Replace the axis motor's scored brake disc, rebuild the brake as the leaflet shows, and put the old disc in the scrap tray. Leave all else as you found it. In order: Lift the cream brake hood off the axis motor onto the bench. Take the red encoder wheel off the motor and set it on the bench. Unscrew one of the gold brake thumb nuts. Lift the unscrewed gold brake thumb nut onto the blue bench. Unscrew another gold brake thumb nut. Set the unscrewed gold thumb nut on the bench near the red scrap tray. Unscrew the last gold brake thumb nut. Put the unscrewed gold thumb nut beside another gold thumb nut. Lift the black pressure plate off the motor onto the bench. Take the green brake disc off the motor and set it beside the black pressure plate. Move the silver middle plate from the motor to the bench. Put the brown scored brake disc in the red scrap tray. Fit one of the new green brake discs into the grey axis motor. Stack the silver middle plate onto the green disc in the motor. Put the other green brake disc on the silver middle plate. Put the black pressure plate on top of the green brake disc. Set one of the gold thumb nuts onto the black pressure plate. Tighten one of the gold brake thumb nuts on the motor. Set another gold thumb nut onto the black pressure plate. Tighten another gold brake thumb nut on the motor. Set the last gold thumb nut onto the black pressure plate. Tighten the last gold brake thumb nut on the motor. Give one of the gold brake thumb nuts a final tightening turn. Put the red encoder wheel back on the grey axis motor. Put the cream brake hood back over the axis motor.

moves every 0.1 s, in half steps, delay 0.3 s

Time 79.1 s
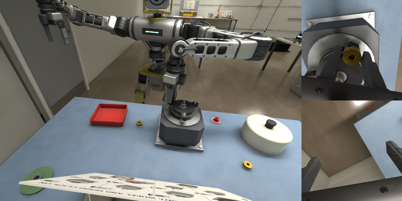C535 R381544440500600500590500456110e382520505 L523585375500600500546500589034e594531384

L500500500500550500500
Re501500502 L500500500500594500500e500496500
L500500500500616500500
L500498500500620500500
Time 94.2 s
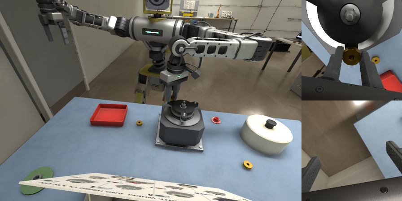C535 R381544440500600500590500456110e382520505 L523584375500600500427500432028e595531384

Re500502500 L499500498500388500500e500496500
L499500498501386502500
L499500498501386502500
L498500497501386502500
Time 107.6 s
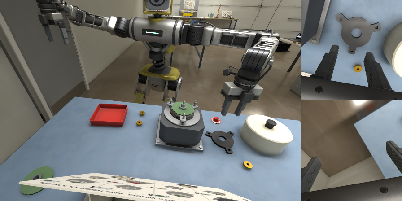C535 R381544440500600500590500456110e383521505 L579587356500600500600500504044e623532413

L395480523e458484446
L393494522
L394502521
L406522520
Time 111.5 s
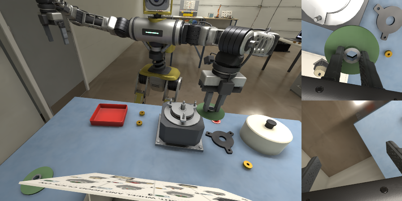C535 R381544440500600500590500456110e383521505 L553573341500600501600500497027e604529390

L530594454499508498500e479526485
L521604467499506498500
L515608479497506499500
L508606487498506501500
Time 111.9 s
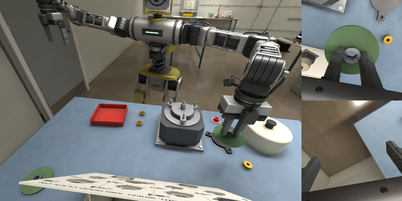C535 R381544440500600500590500456110e383521505 L564586326499600501600501492027e601532388

L503592493
L498574497
L497554499
L498538501
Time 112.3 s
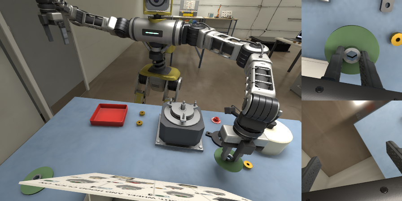C535 R381544440500600500590500456110e383521505 L568609320500600500599500487027e596540385

L500520500
hold
hold
hold
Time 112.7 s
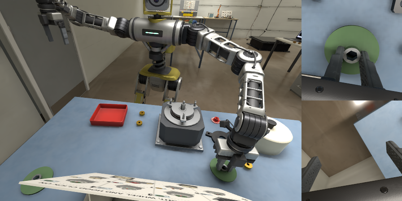C535 R381544440500600500590500456110e383521505 L568622320499600500599501487027e593546385

L500502500500502500517
hold
hold
hold
hold
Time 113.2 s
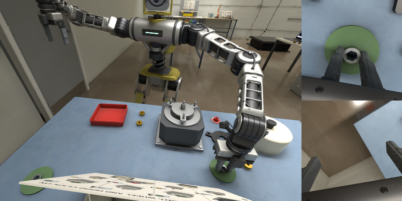C535 R381544440500600500590500456110e383521505 L568623320499600500599501487039e592546385

hold
L500466500
L498432501500500500540
L498406504500498500540e522458507
L495400508500500500540e523456509
L492396513500500500533e523456509
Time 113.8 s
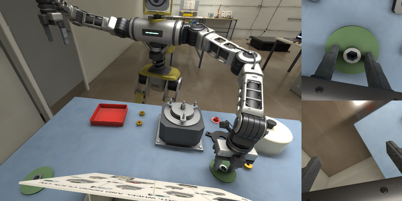C535 R381544440500600500590500456110e383521505 L568622320500600500599500486044e593545385

L485400521
L476402532
L468410542
L458424553
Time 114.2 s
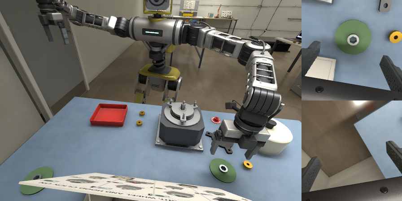C535 R381544440500600500590500456110e383521505 L567599322500600500599500487110e598536387

L450436563
L445454574
L438472581
L435486583e505492504
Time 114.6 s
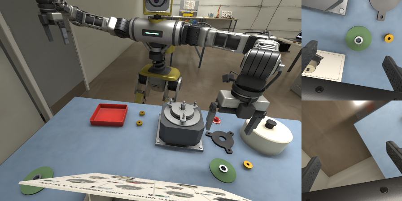C535 R381544440500600500590500456110e383521505 L560579331500600499599500487110e603530389

L435494583e500490500
L434500586
L438510581
L454540558
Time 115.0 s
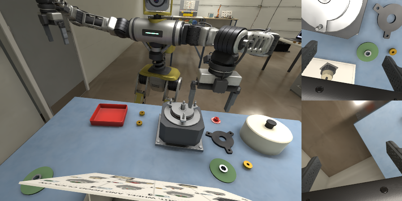C535 R381544440500600500590500456110e383521505 L548572348500600499599500487110e605528391

L473572532
L488574515
L496560505
L498546501
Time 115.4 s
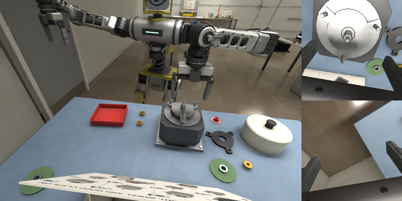C535 R381544440500600500590500456110e383520505 L536575364500600499599500487110e603529390

L500536500
L500520500
hold
hold
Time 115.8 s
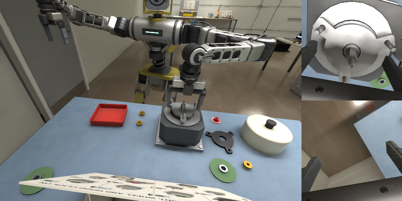C535 R381544440500600500590500456110e383520505 L535589366500600500599500487110e603533390

L500500500500500500470
hold
hold
hold
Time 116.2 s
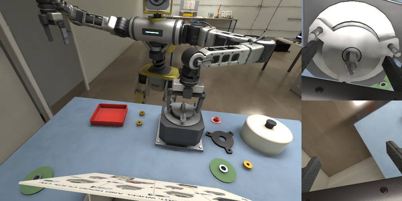C535 R381544440500600500590500456110e383520505 L535592366500600500599500487110e603534390

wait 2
L500478500
L500458500
L500442500
Re500502500 L500436500e499474498
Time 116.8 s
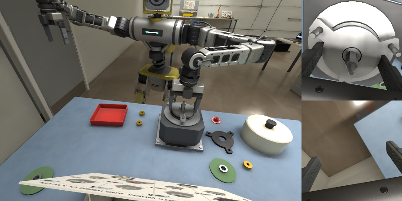C535 R381544440500600500590500456110e383520505 L535592366500600500599500487091e603534390

L499430498e496470498
L500432500
L500456500
L500482500
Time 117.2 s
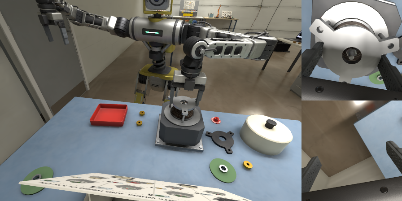C535 R381544439500600500590500456110e382520505 L535581366500600500599500487091e603531390

hold
hold
L467498486
L434500471
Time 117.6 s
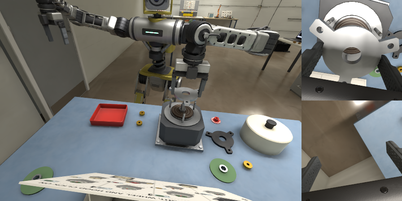C535 R381544439500600500590500456110e382520505 L535572366500600500599500487091e602527389

L410500461
L402500459
L399504458
L401512457e401496469
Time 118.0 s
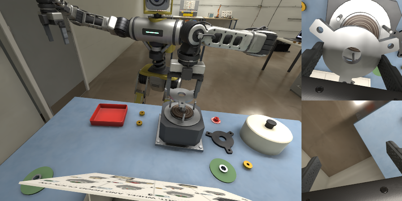C535 R381544440500600500590500456110e383520505 L528572363500600500599500487091e596527385

L405528459e401504476
L412544464e412516486
L424566468e420528490
L438580471e434536497
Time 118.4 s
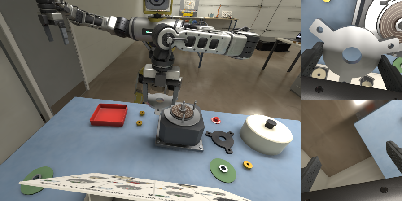C535 R381544439500600500590500456110e382520505 L509573355500600500599500487091e574527376

L450592478e444542503
L463600483e450548504
L474602489e462550508
L486600493e470552510
